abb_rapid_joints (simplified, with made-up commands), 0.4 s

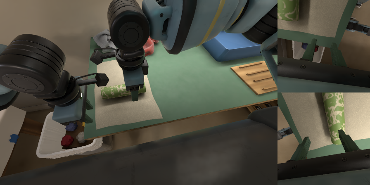R joints 135 21 -93 113 100 -87 2, 420 -38 88, 1 0 -100, 100 -1 1, 72. L joints 127 37 -87 132 96 -93 5, 366 121 68, 0 0 -100, -100 1 0, 37. Torso joints 307. Base. Head -12 58. Camera 212 -14 393, 52 -11 -85, -21 -98 0
T_ROB_R: MoveAbsJ [135.2,21.3,-92.6,112.7,100.4,-87.4,1.6], v10, fine, tool0;
T_ROB_R: g_MoveTo 72.1;
T_ROB_L: MoveAbsJ [127.1,37.0,-86.5,131.8,96.1,-92.6,4.6], v10, fine, tool0;
T_ROB_L: g_MoveTo 36.9;
Set_torso [307.2];
Set_base [0.0,0.0,0.0];
Set_head [-12.1,57.9];

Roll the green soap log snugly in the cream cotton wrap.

T_ROB_R: MoveAbsJ [135.2,26.1,-92.3,122.5,100.1,-87.3,6.6], v150, fine, tool0;
T_ROB_R: g_MoveTo 49.1;
T_ROB_L: MoveAbsJ [125.4,33.1,-87.9,131.2,93.5,-91.6,7.7], v80, fine, tool0;
Set_base [0.0,-0.1,0.0];
Set_head [-12.0,57.8];
